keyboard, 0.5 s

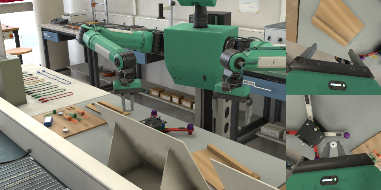R -84 558 1424, 0 100 0, -99 0 -13, 23. L 294 509 1171, 0 100 0, -79 0 61, 110. Base. Camera 680, -1 33 94, 100 4 0

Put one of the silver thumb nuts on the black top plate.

R> d45 f22 s9 q10 x23
